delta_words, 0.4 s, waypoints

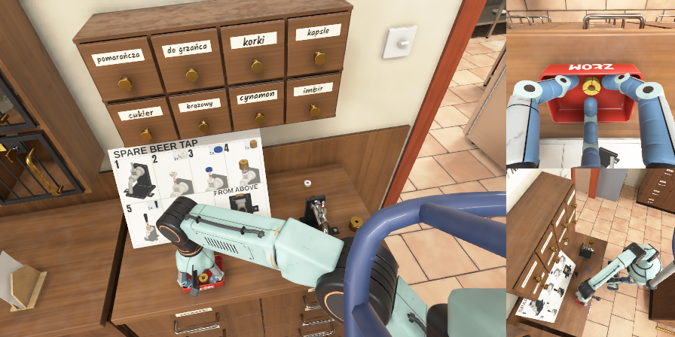R -179 725 348, 0 100 0, -93 0 36, 32, tips 0 -25 147, 20 13 146, -19 11 146. Base. Camera 746, -4 69 72, 100 6 0

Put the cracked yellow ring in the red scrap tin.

R up 1 open 17t500495500i512504500m491505501
